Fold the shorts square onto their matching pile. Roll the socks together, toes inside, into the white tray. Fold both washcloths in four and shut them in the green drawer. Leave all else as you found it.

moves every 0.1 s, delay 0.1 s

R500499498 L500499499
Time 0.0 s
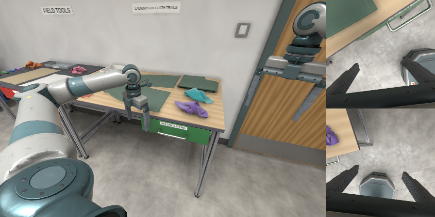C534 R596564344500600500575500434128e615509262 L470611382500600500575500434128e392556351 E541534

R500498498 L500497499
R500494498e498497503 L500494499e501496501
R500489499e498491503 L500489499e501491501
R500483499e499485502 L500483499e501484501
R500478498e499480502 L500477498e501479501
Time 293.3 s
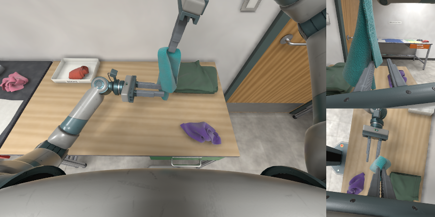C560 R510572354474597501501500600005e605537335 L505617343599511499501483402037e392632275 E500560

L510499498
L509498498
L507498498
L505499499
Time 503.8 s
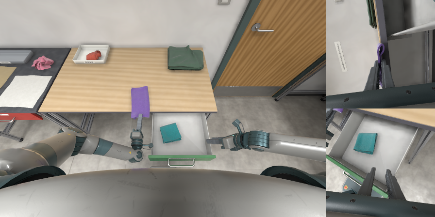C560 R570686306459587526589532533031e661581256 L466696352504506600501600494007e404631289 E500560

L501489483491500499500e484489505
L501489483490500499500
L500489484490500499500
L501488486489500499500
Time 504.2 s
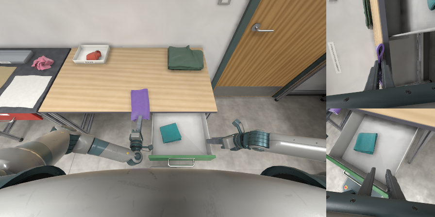C560 R570686306459587526589532533031e661581256 L466693347504516599502599484007e398627290 E500560

L501488487489500499500
L501488488488500498500
L500487489488500498500
L500486489487501498500
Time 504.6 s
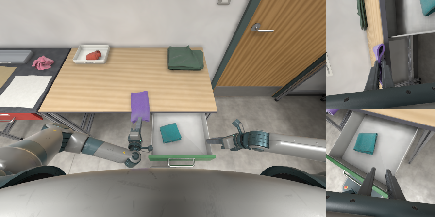C560 R570686306459587526589532533031e661581256 L466689343504530595503595470007e393623291 E500560

L500486490486500499500e484483510
L500486491485500499500e486482511
L500486493484500498500e487481512
L500487494484500498500e486481512
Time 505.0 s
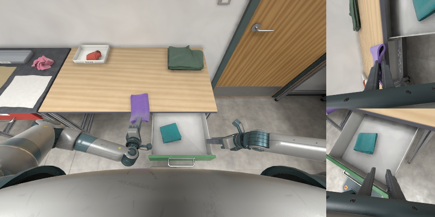C560 R570686306459587526589532533031e661581256 L467684340504545589504589455007e387617294 E500560

L500488498484500498500e488480513
L499488501484500498500e489479514
L499488505484500498500e489476516
L499489507484501498500e490474517
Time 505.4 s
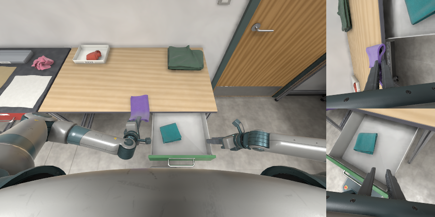C560 R570686306459587526589532533031e661581256 L467680340505561579506579439007e383610299 E500560

L499489509484500498500e491473518
L499490510484500498500e492472519
L498491512484500498500
L497492513484500499500
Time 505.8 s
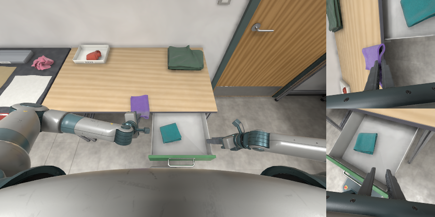C560 R570686306459587526589532533031e661581255 L466677343507575566508566425007e380601305 E500560

L498492514483500499500
L498493515483500498500
L498493517483500498500
L498494518483500498500
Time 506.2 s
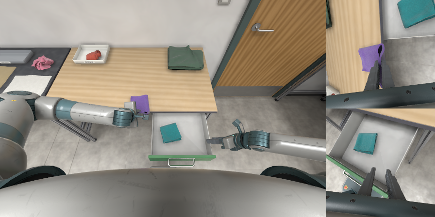C560 R570686306459587526589532533031e661581255 L466675348508586551508550414007e379592311 E500560

L497494520483500498500
L497495520484500498500
L498495520484500498500e505474517
L498496520484500498500e508477517
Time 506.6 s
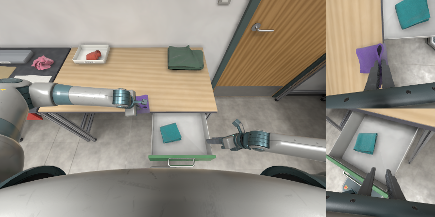C560 R570686305459587526589532533031e661581255 L465673356509594533509532406007e380583316 E500560

L498499520484500498500e511481517
L498502520484500498500
L497505521484500498500
L497507522484500498500
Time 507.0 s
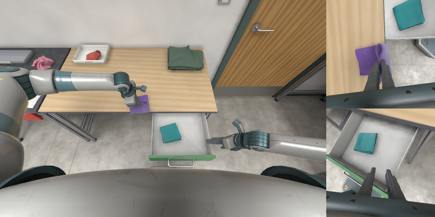C560 R570686305459587526589532533031e661581255 L464673363511598515510514401007e384578322 E500560

L498509522484500498500
L498510521485500498500
L498510519486500498500
L498510516488500498500
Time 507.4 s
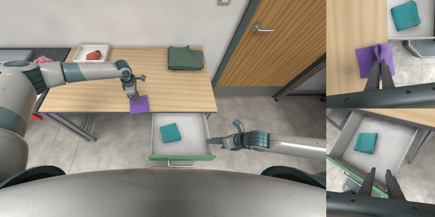C560 R570686305459587526589532533031e661581255 L464677370513599496510495401007e392579326 E500560

L499508512491500499500
L499506508494500499500
hold
hold
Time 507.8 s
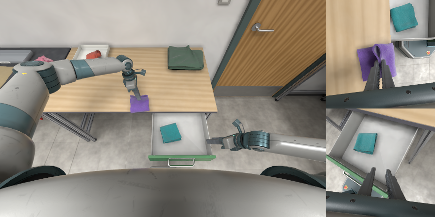C560 R570686305459587526589532533031e661581255 L464680375515598485509484402007e398581328 E500560

hold
L499499499500500500500
hold
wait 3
L498500501499500500500
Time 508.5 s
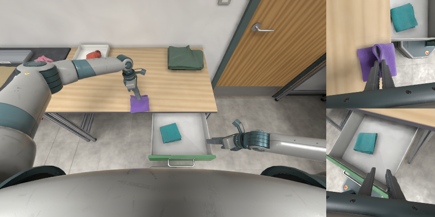C560 R570686305459587526589532533031e661581255 L464680375515598485509483402007e399581328 E500560

L497502504498500500500
L496504507496499500500
L495506510495499499500
L495508513494499499500
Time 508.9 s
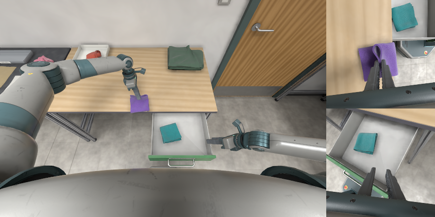C560 R570686305459587526589532533031e661581255 L463682377515597481510479403007e402583329 E500560

L494509514494499499500
L494509513494499500500
L495509511495499500500
L497509509496500500500
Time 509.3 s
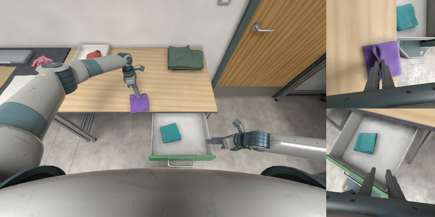C560 R570686305459587526589532533031e661581255 L461685382516595474511472405007e412586331 E500560

L497509508497500500500
L497509507497500500500
L497509506497499500500
L498509504
